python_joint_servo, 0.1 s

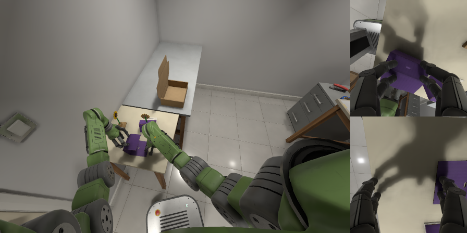R joints -31 9 28 50 145 106 106, 472 36 16, 0 -2 -100, 32 95 -2, 126, tips 18 -74 147, 18 74 147, -18 74 147, -18 -74 147. L joints 13 13 33 49 149 133 -53, 535 224 98, -11 -32 -94, 99 6 -13, 47, tips 18 32 147, 18 -31 147, -18 -34 147, -18 33 147. Torso joints 771. Base. Camera 104 -14 850, 59 -12 -80, -20 -98 0
right.servo_j([-0.545, 0.152, 0.495, 0.875, 2.538, 1.859, 1.853])
right.gripper.move(0.126)
right.move_thumb(0.018, -0.074, 0.147)
right.move_index(0.018, 0.074, 0.147)
right.move_middle(-0.018, 0.074, 0.147)
right.move_ring(-0.018, -0.074, 0.147)
left.servo_j([0.219, 0.234, 0.572, 0.858, 2.596, 2.318, -0.931])
left.gripper.move(0.047)
left.move_thumb(0.018, 0.032, 0.147)
left.move_index(0.018, -0.031, 0.147)
left.move_middle(-0.018, -0.034, 0.147)
left.move_ring(-0.018, 0.033, 0.147)
torso.move(0.771)
base.move(0.000, 0.000, 0.000)

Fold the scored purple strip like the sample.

right.servo_j([-0.555, 0.179, 0.476, 0.840, 2.517, 1.862, 1.863])
right.gripper.move(0.117)
right.move_index(0.018, 0.067, 0.149)
right.move_middle(-0.018, 0.070, 0.148)
left.servo_j([0.219, 0.238, 0.560, 0.856, 2.601, 2.300, -0.926])
left.gripper.move(0.062)
left.move_thumb(0.018, 0.040, 0.147)
left.move_index(0.018, -0.040, 0.147)
left.move_middle(-0.018, -0.040, 0.147)
left.move_ring(-0.018, 0.040, 0.147)
